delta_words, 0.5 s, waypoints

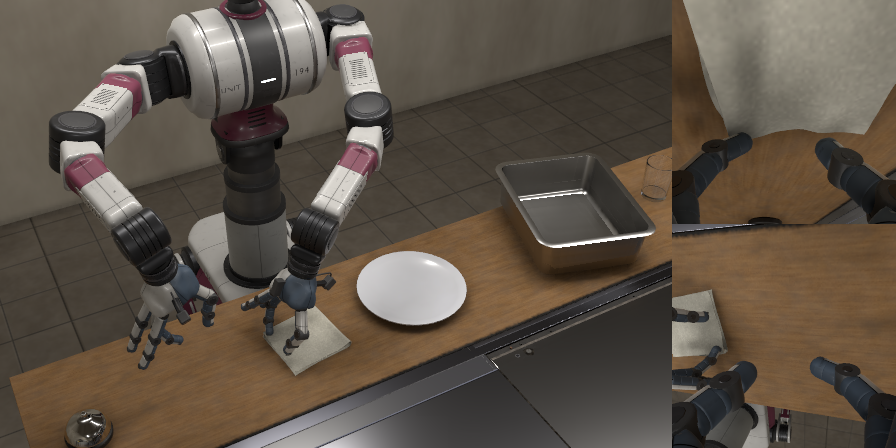R -262 1058 1074, 21 97 12, -84 24 -49, 40, tips 0 -30 145, 23 100 132, 0 28 147, -23 103 129. L -122 1196 1188, -31 91 -26, 57 -3 -82, 48, tips 0 33 145, 23 -102 129, 0 -32 147, -23 -100 131. Camera 1231, -1 61 79, 100 1 0

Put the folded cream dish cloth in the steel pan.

R away 1 close 1t500500499i500502498m500500500r500499501 L right 41 up 26 away 14 tipaway 1 tipleft 1 close 1t500500500i500499499m500500500r500497497
